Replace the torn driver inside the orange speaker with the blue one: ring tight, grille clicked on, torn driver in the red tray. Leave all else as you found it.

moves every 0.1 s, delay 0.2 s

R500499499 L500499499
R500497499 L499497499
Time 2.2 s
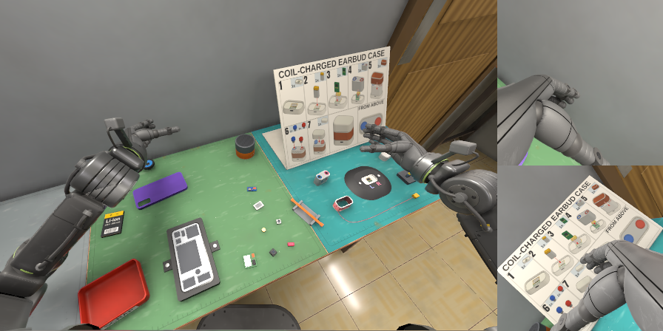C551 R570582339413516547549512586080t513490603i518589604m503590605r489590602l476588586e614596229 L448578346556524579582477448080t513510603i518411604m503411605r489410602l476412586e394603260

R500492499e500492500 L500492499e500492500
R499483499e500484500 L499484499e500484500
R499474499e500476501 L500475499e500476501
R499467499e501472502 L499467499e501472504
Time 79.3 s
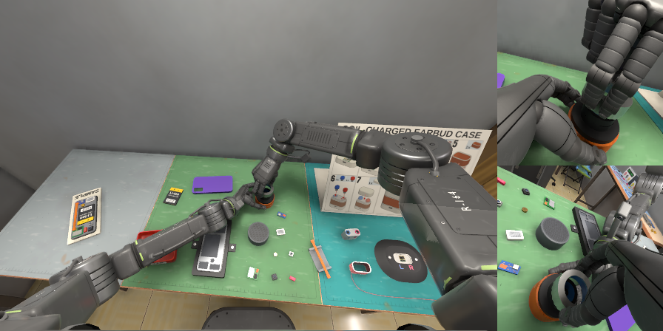C551 R514640341500600500429500429046t511508605i519566605m505567605r492536547l482535543e572569307 L511654342586550508509500400060t513500605i520427605m505427606r492466556l482467550e419615269

Li498526496m499520495l501499498
L500500499t503455487i498527496r500500498
Lm500521495r500500498l500500498
Lr500500498l500500498
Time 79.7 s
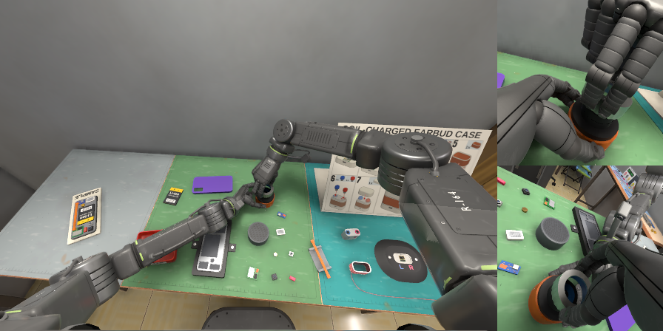C551 R514640341500600501429500429046t511508605i519566605m505567605r492536547l482535543e572569307 L511654342586550508509500400057t513495605i520425605m505427605r492466552l482466547e419615269

hold
Lr500500498l500500498
hold
hold
Lr500499498l500499499
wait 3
R501502498
R502505498
R502507498t502517498
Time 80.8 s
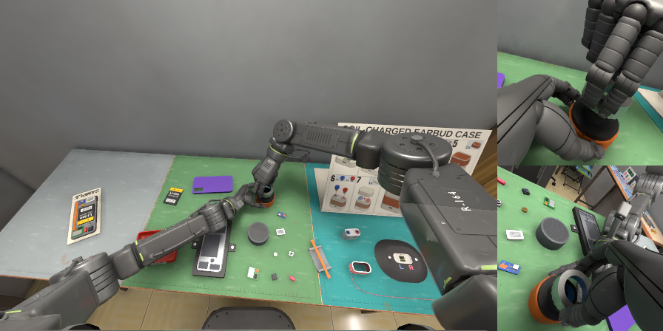C551 R514640341500600501429500429046t511508605i519566605m505567605r492536547l482535543e572569307 L511654342586550508509500400057t513495605i520425605m506427605r492465548l482466544e419615269

R501508499
R500508499
R500508499
R500506499
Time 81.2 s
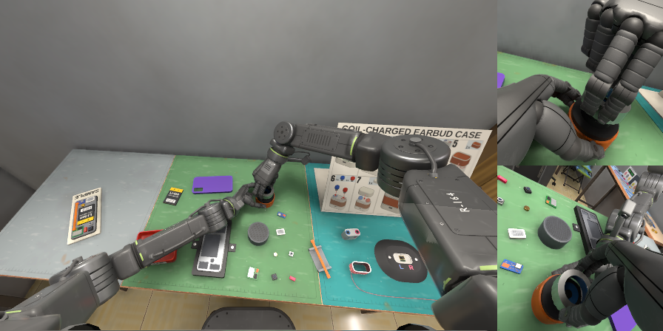C551 R514642341500600500429500429045t511508605i519566605m505566605r492536547l482535543e572571307 L511654342586550508509500400057t513495605i520425605m506427605r492465548l482466544e419615269

hold
hold
hold
R501499499500507500500
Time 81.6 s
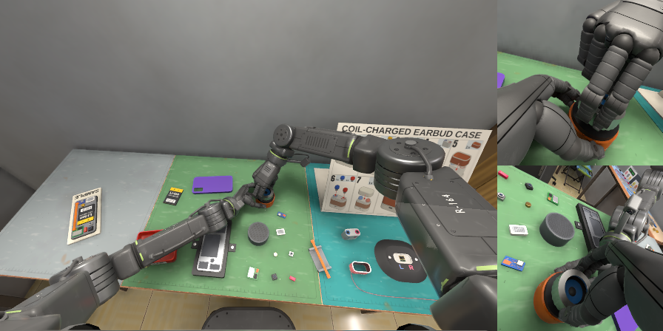C551 R514645341500600501429500429045t511508605i519566605m505567605r492536547l482535543e571572307 L511654342586550508509500400057t513495605i520425605m506427605r492465548l482466544e419615269

R501499500500516500500
R501499500500535500500e529495492
R501499500500553500500
R501499500500567500500e546482486
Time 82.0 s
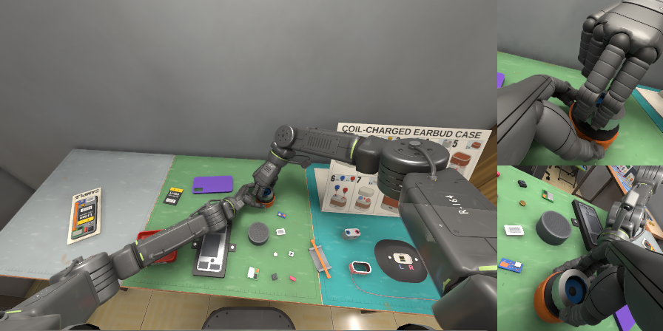C551 R514645341500600501420501440045t511509605i519567605m505567605r492536547l482535543e575572306 L512654342586550508509500400057t513495605i520425605m506427605r492465548l482466544e419615269

R501499500500570501500
R501499499500558502500
R500498499500541503500t500515499i499490499e507469502 L499500499
R500499498500528502500
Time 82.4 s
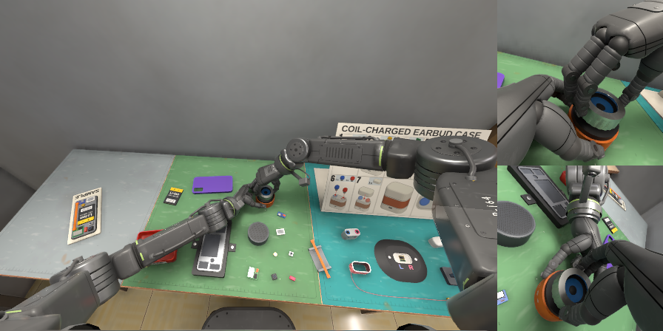C551 R514645342502600501400502507045t512510604i520568605m505568605r492536547l482535543e587565302 L511654342586550508509500400057t513495605i520425605m506427605r492465548l482466544e419615270

R500499499500522501500
R500499499500520500500e481465511
R501499498500518500500
R500499497500518500500e498492502
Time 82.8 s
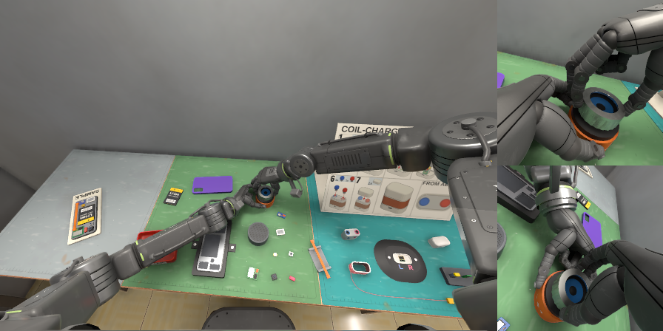C551 R514645342500600500406500535045t511509605i520567605m505567605r492536547l482535543e585554305 L511654342586550508509500400057t513495605i520425605m506427605r492465548l482466544e419615270

R499500496499520501500
R499500496500534500500e530551481
R501500499500551500500t504515498i499491499e528563477
R502499501502565500500
